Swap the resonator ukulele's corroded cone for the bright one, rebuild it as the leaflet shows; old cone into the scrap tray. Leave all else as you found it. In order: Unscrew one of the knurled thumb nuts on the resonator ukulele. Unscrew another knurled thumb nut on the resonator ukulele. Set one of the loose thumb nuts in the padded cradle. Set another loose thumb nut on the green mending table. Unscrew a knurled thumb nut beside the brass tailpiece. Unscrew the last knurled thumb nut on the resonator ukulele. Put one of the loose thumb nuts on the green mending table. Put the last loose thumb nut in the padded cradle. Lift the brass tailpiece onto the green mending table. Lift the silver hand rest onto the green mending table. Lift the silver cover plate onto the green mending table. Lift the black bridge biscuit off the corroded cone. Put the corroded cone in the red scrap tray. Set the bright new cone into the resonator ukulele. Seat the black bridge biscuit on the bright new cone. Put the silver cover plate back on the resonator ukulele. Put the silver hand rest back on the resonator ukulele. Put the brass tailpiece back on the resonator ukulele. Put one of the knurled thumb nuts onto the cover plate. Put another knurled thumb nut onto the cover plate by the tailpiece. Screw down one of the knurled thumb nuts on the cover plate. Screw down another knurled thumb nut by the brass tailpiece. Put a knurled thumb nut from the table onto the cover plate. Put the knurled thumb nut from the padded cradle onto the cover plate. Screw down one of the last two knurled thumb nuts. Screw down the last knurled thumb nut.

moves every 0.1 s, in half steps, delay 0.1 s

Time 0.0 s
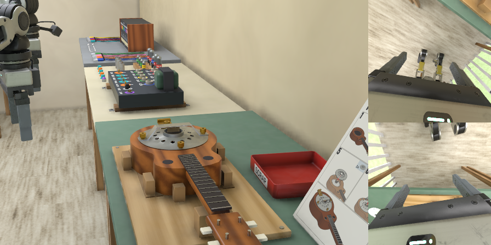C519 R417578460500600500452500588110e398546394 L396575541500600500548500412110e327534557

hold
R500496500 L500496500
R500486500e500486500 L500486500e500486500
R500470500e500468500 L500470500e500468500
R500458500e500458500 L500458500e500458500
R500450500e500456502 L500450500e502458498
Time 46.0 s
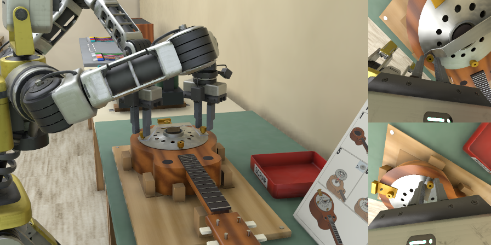C519 R514603537500600500577500436026e503538466 L471603525500600500577500436025e430512572

R497500495500614500500 L503500505500614500500
R496498497500616500500e489474502 L505500503500614500500e518534532
R496500499500608500500 L506500501500606500500
R498500500500566500500 L504500501500566500500
R498500500500516500477 L500502500500516500477
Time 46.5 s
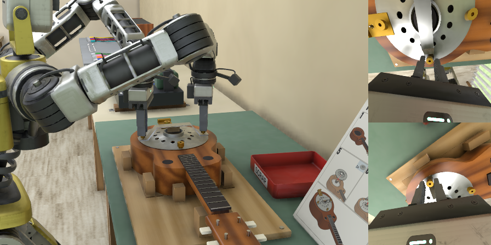C519 R513603536500600500482500402023e501532467 L472603526500600500482500402023e435522582

R500500498500464500500 L500500500500466500500e492486490
R500500500500426500500 L500500500500428500500
R500500500500412500500 L500500500500410500500
R500500500500408500500 L500500500500408500500e485470473
R500500500500408500500 L500500500500408500500
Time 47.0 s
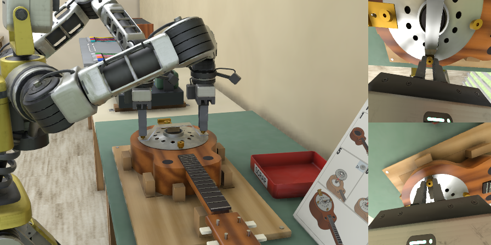C519 R513603536500600500510500400017e502535466 L472603526500600500509500400017e434519579

R500500500500416500500e505510497 L500500500500414500500
R500500500500448500500 L500500500500448500500
R500500500500482500500 L500500500500482500500
L500500500
hold
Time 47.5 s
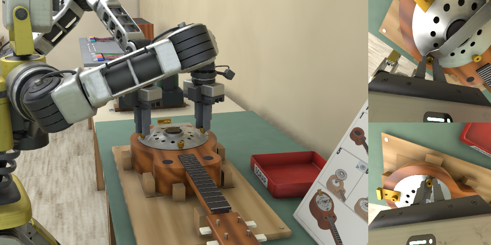C519 R513603536500600500569500428017e503537465 L472603526500600500569500428017e431514574

hold
R500498500 L500498500
R500494500 L500494500
R500492500 L500492500
R500492500 L500492500
R500492500 L500492500
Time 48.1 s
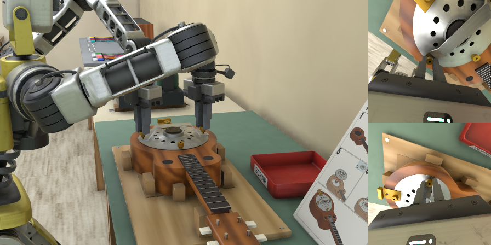C519 R513602536500600500569500428017e503537465 L472602526500600500569500428017e430514574

R500490500 L500490500
R500492500
hold
hold
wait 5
R500486500 L500486500
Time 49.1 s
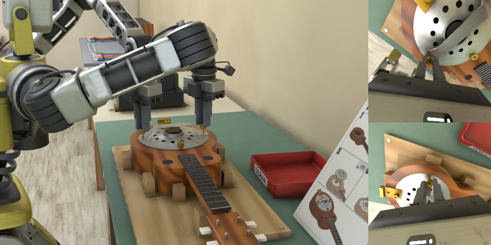C519 R513601536500600500569500428017e502536465 L472601526500600500569500428017e430513574

R500472498500498500500 L498472502
R504464493500496500500 L495466507
R510470480500492500500 L490472518
R522490453500480500500 L480498541e474488529
R530512431500470500500 L467524561e469492543
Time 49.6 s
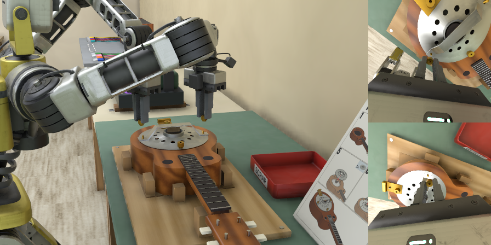C519 R514594534500600500572500430017e502534463 L471594528500600500569500428017e427511577

R535526415500466502500 L461540574e469500553
R538532412500464502500 L458546579e469504555
R538532410500462500500 L456548579e469506555
R538532410500462500500 L456548579e467508553
R540532410498462500500 L456548579e465510550
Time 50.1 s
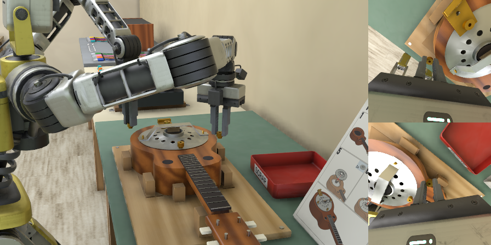C519 R523600511500600501590501457017e502541442 L460605547500600500569500428017e418511591

R540532410498462500500 L458546579e464524560
R538532410500462500500 L458546577e464546578
R538534412500462500500 L461550574e462564586
R534538421500466500500 L471554553e476568571
R529544436500472500500 L484554529e496564548
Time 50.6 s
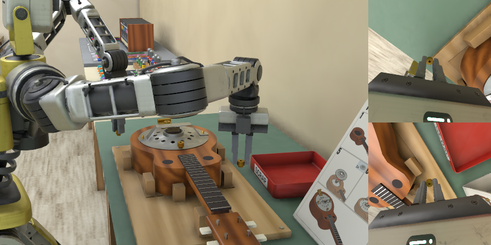C519 R534609486500600500600500492017e497549425 L449618569500600499569499428017e408521611

R521550457498482498500 L496540511e507548528
R511552478498490498500 L499526504e507530514
R502542492500496500500 L500512500
R500528498 L500504498500500500513
R500516500
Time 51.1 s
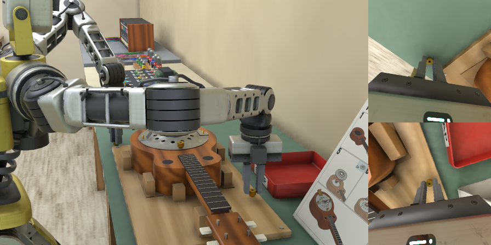C519 R539622476500600500600500507017e495555420 L447628573500600500569500428017e408532618

hold
hold
R500502500500500500513
hold
hold
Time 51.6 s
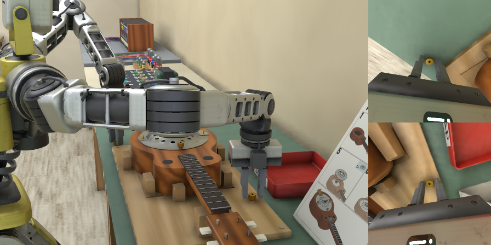C519 R539624476500600500600500507030e495555420 L447628573500600500569500428030e408532618

hold
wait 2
R500484500 L500486500e488506508
R498466502500504500500 L502468500500498500500e479508514
R488446510500516500500 L509450496500488500500
R480436518500532500496 L520438490500472500496
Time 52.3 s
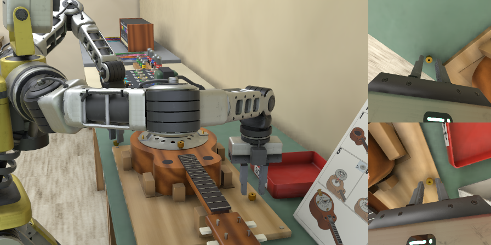C519 R539621476500600500600500506030e495555419 L447624573500600500570500428030e406533620

R466440528500556500500e499476506 L534440482500452500500
R453450540500578502500e500472510 L548448475500432500500
R444458548500594500500e503474515 L560456467500416500500
R439464551500602500500e505474517 L567460462500406500500
R436464553500606500500e505470524 L571462463500402500500
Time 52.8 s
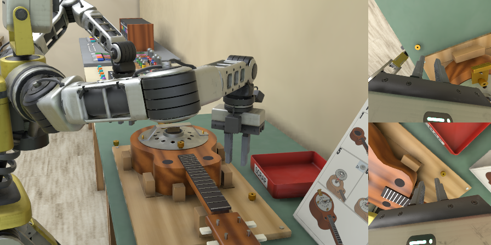C519 R528606485500600500586500449026e494548421 L458609567500600500596500473026e410525612

R434466554500608502500e506466530 L571462463500400500500
R434472554500608502500e506466532 L569462463500400500500
R436480553500606500500e505464536 L569462463500400500500
R436488555502606500500e504464540 L568466465500404498500
R438496553502604500500e505466544 L564472468500412498500
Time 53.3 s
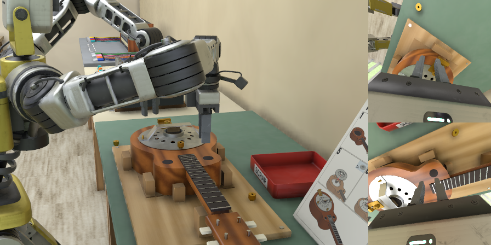C519 R512598498500600500513500401026e496539429 L475600557499600500583501555026e422517594

R446508544500590500500e506472542 L544496476500436500500
R458516535500570500500e503478535 L525518487500464500500
R478512520502540502500 L509518496500486498500
L502506500
R500502498500502500500
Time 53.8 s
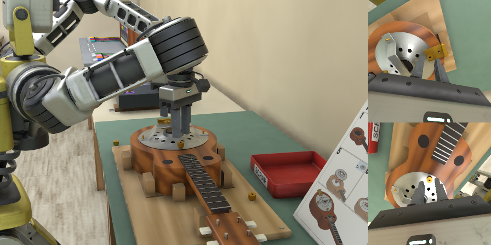C519 R497599510500600500437500423026e497532439 L487598551499600500537500593026e429516584

hold
R500500500
hold
hold
R500514500 L502516500
R500528502 L502530500
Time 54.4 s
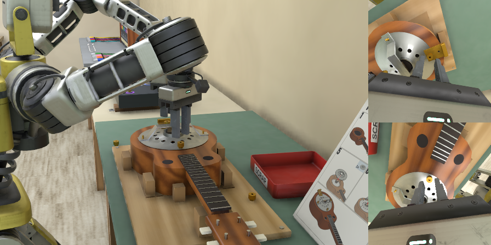C519 R497599510500600500436500423026e497532439 L487598551500600500538500593026e429516584

R500532502 L500530500
R500524500 L500522500
R500512500 L500514500
hold
hold
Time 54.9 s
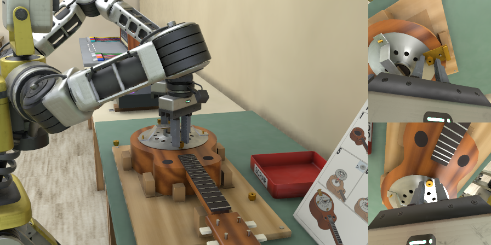C519 R497605510500600500436500423026e498534440 L488604551500600500538500593026e431519584

R500500500500500500474 L500500500498500500474
hold
hold
hold
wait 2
R500500500500452500500 L500500500500452502500
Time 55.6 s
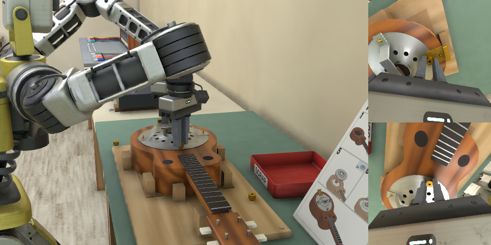C519 R497605510500600500436500423017e498534440 L488604551500600500538500593016e431519584

R500500500500402500500 L500500500500402502500e495476462
R500500500500384500500e505512497 L500500500502384500500e496478469
R500500500500384500500 L500500500502384500500e498492489
R500500500500384500500 L500500500500384500500e498498498
R500500500500382500500 L500500500500382500500e500502502
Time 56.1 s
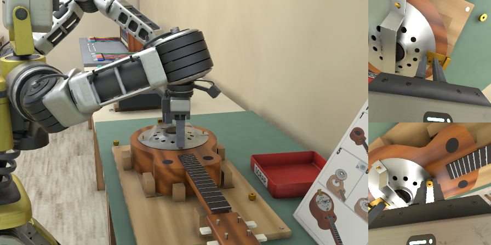C519 R497605510500600500500500400017e500537439 L488604551500600500469500595016e431515579

R500500500500382500500 L500500500500382500500e501502504
R500500502500390500500 L500500500500392500500e500500500
R500500502500432500500 L500500498500432500500
R500500502500486500510 L500500498500484500510
R500500502500546500506 L500500498500546500507
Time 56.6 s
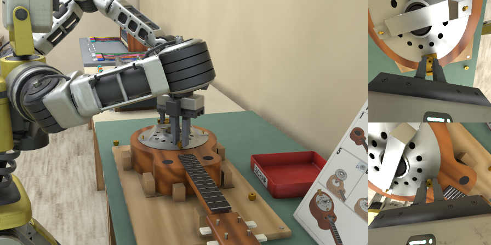C519 R497605510500600500588500452017e501541439 L488604551500600500402500519016e430515579

R500500500500594500500 L500500500500594500500
R500500500500614500500e495484503 L500500502500614500500
R500500500500616500500 L500500500500618500500
R500500500500616500500e493482503 L500500500500616500500
R500500500500618500500 L500500500500616500500
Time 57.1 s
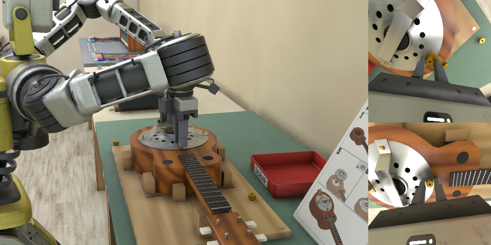C519 R497605511500600500537500407023e500538439 L488604551500600500436500577023e432521587

R500500500500618500500 L500500500500616500500
R500500500500608500500e493482503 L500500500500608500500
R500500500500568500500 L500500500500568500500
R500500500500516500477 L500500500500516500477
R500500500500454500500 L500500500500454500500
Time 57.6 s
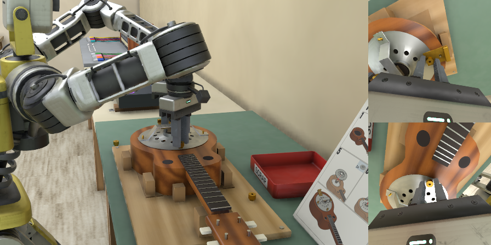C519 R497605511500600500437500423023e498534440 L488604551500600500536500593023e433528593

R502500500500406500500 L500500500500406500500e494474480
R502500500500386500500 L500500500500386500500
R502500500500384500500e505512497 L500500500500384500500
R502500500500382500500 L500500500500384500500
R502500500500382500500 L500500500500382500500
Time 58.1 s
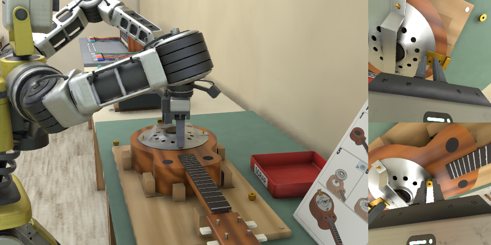C519 R497605510500600500511500401016e499537439 L488604551500600500459500591016e432523589

R502500500500384500500 L500500500500382500500e494470460
R502500502500392500500 L500500500500392500500
R502500502500432500500 L500500500500434500500
R502500502502484500510 L500500500500484500510
R502500502502546500507e496488499 L500500500500546500507
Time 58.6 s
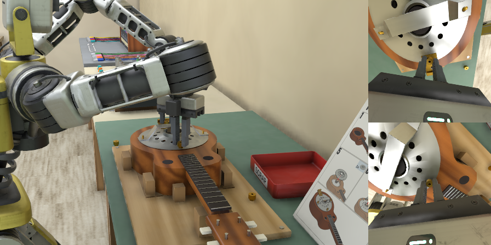C519 R497605510500600500586500449016e501542439 L488604551500600500402500522016e430516580

R500500502500594500500 L500500500500594500500
R498500502500614500500 L500500502500614500500
R500500500500616500500 L500500500500616500500
R500500498500616500500e493482503 L502500500500616500500
R500500500500618500500 L502500500500616500500
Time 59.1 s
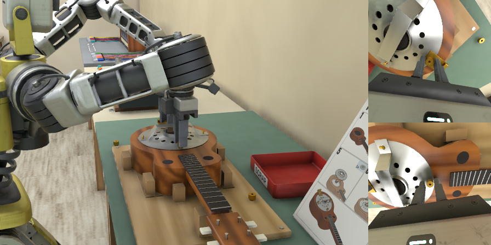C519 R497605511500600500527500404023e500539439 L487604551500600500445500584023e432522588

R500500500500618500500 L500500500500616500500e504524521
R500500500500608500500 L500500500500608498500
R500500500500568500500 L500500500500568500500
R500500500500516500477 L498500500500516500477
R500500500500454500500e500500500 L500500500500454500500
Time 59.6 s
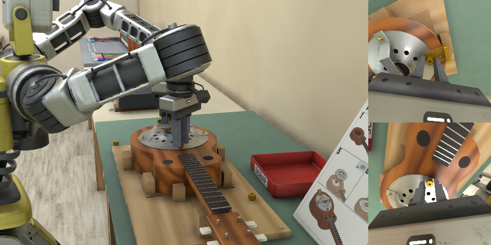C519 R497605510500600500439500421023e499535440 L488604551500600500534500594023e433528593

R500500500500406500500 L500500500500406500500
R500500500500386500500 L500500500500386500500
R500500500500382500500 L500500500500384500500e494470470
R500500500500382500500e504512499 L500500500500384500500
R500500500500384500500 L500500500500382500500
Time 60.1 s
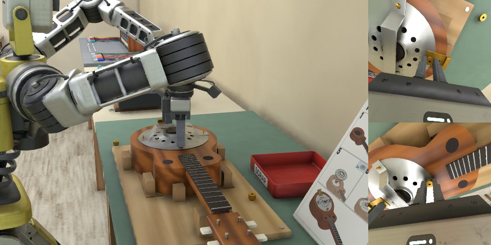C519 R497605510500600500511500401016e500538439 L488604551500600500459500591017e432523589

R500500500500384500500 L500500500500382500500
R500500500500390500500 L500500498500392500500
R500500500500432500500e502506500 L500500500500434500500
R500500500500484500510 L500500500500486500510
R500500502500546500507 L500500500500546500506
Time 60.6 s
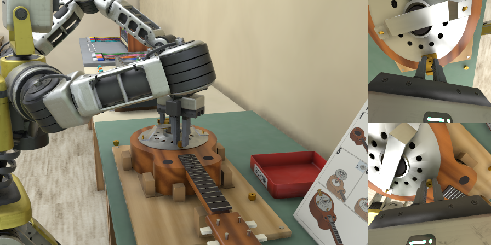C519 R497605510500600500587500452016e501541439 L488604551500600500402500519017e430516581

R500500502500594500500e495486503 L500500498500594500500
R500500500500614500500 L500500500500614500500
R500500498500616500500 L500500500500616500500e506526530
R500500500500616500500 L500500500500616500500
R500500500500618500500e493480503 L500500500500616500500
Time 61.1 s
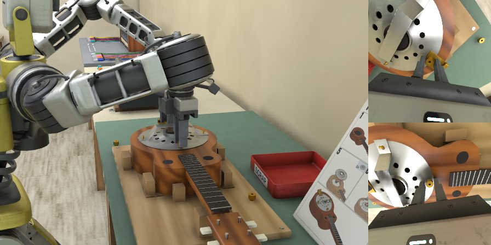C519 R497605510500600500527500404023e500538439 L488604551500600500445500584023e432522588

R500500500500618500500 L500502502500616500500
R500500500500608500500 L500500500500608500500
R500500500500568500500 L500500500500568500500
R500500500500516500477 L502500500500516500477
R500500500500454500500 L500500500500454500500e496484489
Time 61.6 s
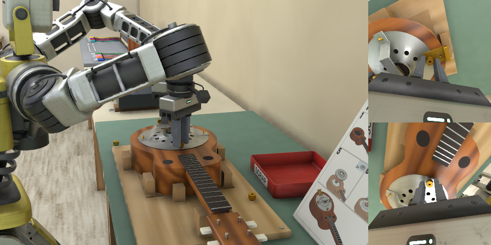C519 R497605510500600500439500421023e498535440 L488604551500600500534500594023e433529594

R500500500500406500500 L500500500500406500500
R500500500500386500500e504512499 L500500500500386500500
R500500500500382500500 L500500500500384500500
R500500500500382500500 L500500500500384500500
R500500500500384500500 L500500498500382500500e493468464
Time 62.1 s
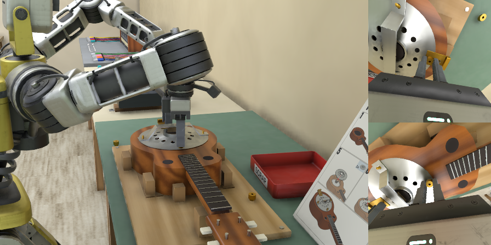C519 R497605510500600500511500401017e500538439 L488604551500600500459500591016e432523589

R500500500500384500500e504512501 L500500498500382500500
R500500500500390500500 L500500498500392500500
R500500502500432500500 L500500498500434500500
R500500502500484500510 L500500498500484500510
R500500502500546500506 L500500498500546500506
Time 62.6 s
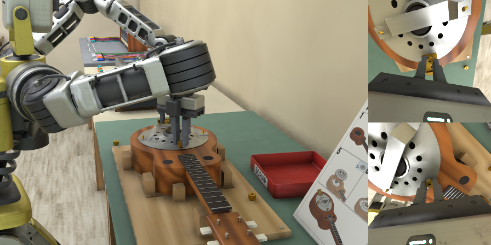C519 R497605510500600500587500451017e501541439 L488604551500600500402500519016e430516581

R500500500500594500500e495484503 L500500500500594500500
R500500500500614500500 L500500502500614500500
R500500500500616500500 L500500502500618500500
R500500500500616500500e493484503 L500500500500616500500
R500500500500618500500 L500500500500616500500e505526524
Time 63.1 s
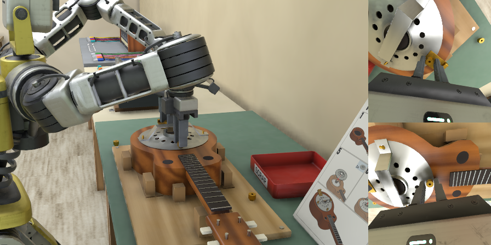C519 R497605511500600500527500404023e500539439 L488604551500600500445500584022e432522588

R500500498500618500500 L500500500500618500500
R500500498500608500500 L500500500500608498500
R500500500500568502500 L500502500500566500500
L500500500500524500500
hold
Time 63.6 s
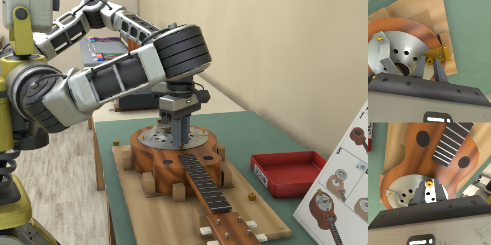C519 R497605510500600500437500423023e499535440 L488604551500600500536500593022e433529594

hold
hold
R500500500500450500477e500502500 L500500500500450500477
R500500500500402500500 L500500500500400500500e494474478
R500500500500386500500 L500500500500384500500
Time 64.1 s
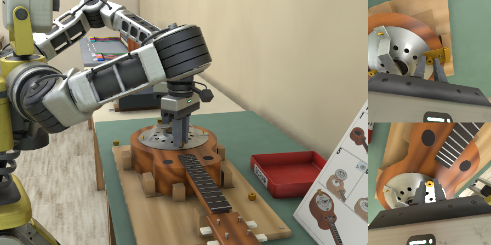C519 R497605510499600500458500409017e499535440 L488604551500600500513500599017e433528593

R500500500500384500500 L500500500500384500500
R500500500500382500500e505512497 L500500500500384500500
R500500500500382500500 L500500500500382500500e495468466
R500500500500382500500 L500500500500382500500
R500500500502392500500 L500500500500392500500
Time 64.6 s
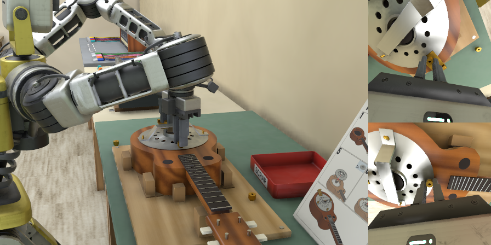C519 R497605510500600500553500415017e500539439 L488604551500600500424500565016e431520586

R500500500502432500500 L500500500500434500500
R500500502500484500510 L500500500500484500510
R500500502500546500506 L500500500500546500507
R500500500500594500500e494484501 L500500500500594500500
R500500500500614500500 L500500500500614500500
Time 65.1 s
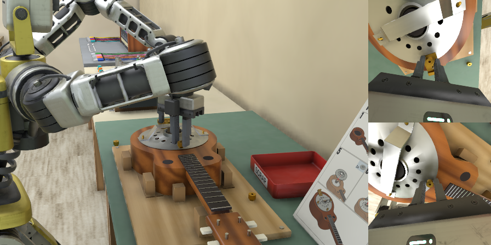C519 R497605510500600500573500432023e501541439 L488604551500600500409500542023e431517583

R500500500500616500500 L500500500500616500500e507524528
R500500500500616500500 L500500500500616500500
R500500500500618500500 L500500500500618498500
R500500500500618500500e493484503 L500500500500618500500
R500500500500608500500 L500500500500608500500
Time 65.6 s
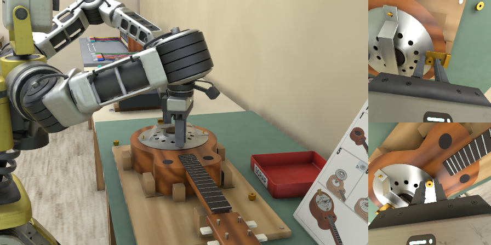C519 R497605510500600500472500404023e499537439 L488604551500600500498500600023e432525591

R500500500500568500500 L500500500500566500500
R500500500500516500477 L500500500500516500477
R500500500500454500500 L500500500500454500500
R500500500500406500500e502510498 L500500500500406500500e494474480
R500500500500386500500 L500500500500386500500
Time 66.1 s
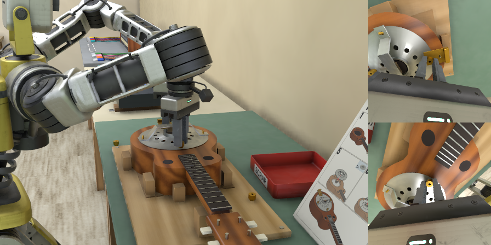C519 R497605510500600500457500410017e499536440 L488604551500600500513500599016e433528593

R500500500500382500500 L500500500500382500500
R500500500500382500500e505512495 L500500500500384500500
R500500500500384500500 L500500500500384500500
R500500500500384500500 L500500500500382500500e493468462
R500500500500390500500 L500500500500390500500
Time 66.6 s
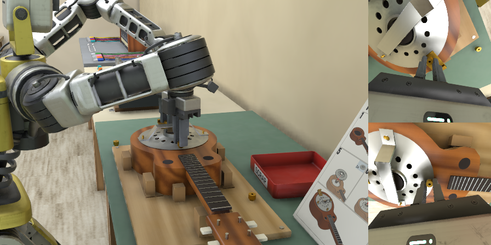C519 R497605510500600500562500421017e500539439 L488604551500600500417500556016e431520586

R500500502500432500500 L500500500500434500500
R500500502500484500510 L500500500500486500510
R500500502500546500506 L500500500500546500507
R500500500500594500500e495486503 L500500500500594500500
R500500500500614500500 L500500500500614500500
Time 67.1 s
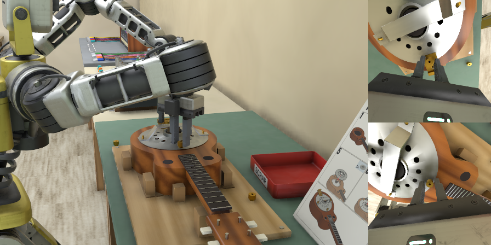C519 R497605510500600500573500432023e501541439 L488604551500600499409500542023e431517583

R500500500500616500500 L500500500500616500500
R500500500500616500500e493482503 L502500500500616498500
R500500500500618500500 L502500500500616498500
R500498500500618500500 L498500500500616500500e506526522
R500500500500608500500 L498500500500608500500
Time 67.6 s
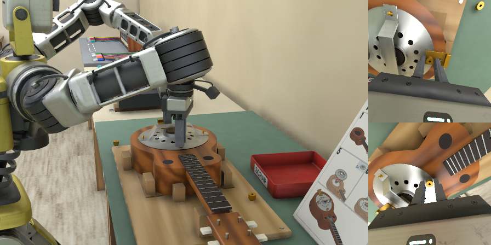C519 R497605511500600500472500404023e499537439 L488604551500600500497500600023e433526592

R500500500500568500500 L500500500500568500500
R500500500500516500477 L500500500500516500477
R500500500500454500500e500502500 L500500500500454500500
R500500498500406500500 L500500500500406500500e496474479
R500500500500386500500 L500500500500386500500
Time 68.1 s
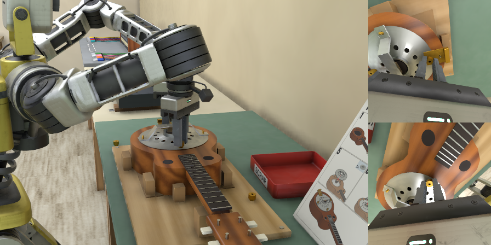C519 R497605510500600500448500414016e499535440 L488604551500600500523500597016e433528594

R500500500500384500500 L500500500500384500500
R500500500500382500500 L500500500500384500500
R500500500500382500500e504512499 L500500500500382500500e495470464
R500500500500384500500 L500500500500382502500
R500500500500392500500 L500500500500392500500
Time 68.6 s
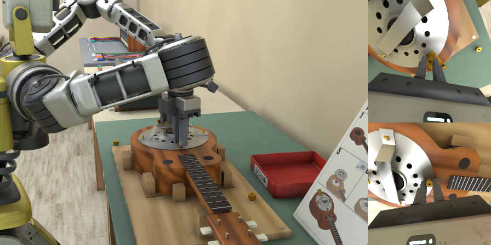C519 R497605510500600500553500415016e500540439 L488604551500600500424500565016e431520586

R500500502500432500500 L500500500500434500500
R500500502500484500510 L500500500500484500510
R500500502500544500507e496486499 L500500500500546500507
R500500500500594500500 L500500500500594500500
R500500500500614500500 L500500500500614500500
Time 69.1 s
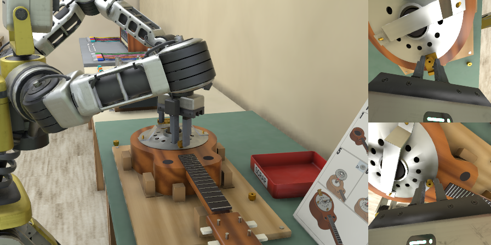C519 R497605510500600500574500432023e501541439 L488604551500600500409500543023e431518583

R500500500500616500500 L500500500500616500500
R500500500500618500500e493482503 L500500500500616500500e505526525
R500500500500618500500 L500500500500616500500
R500500500500616500500 L500500500500618498500
R500500500500608500500 L502502500500610500500
